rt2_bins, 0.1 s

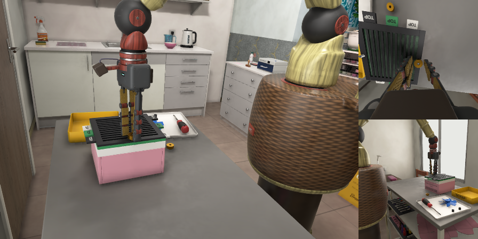R 600 236 148, -1 1 -100, -54 84 1, 34. Camera 510 848 434, -4 -93 -37, -100 2 7

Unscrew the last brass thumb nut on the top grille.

0 128 128 128 128 128 128 221
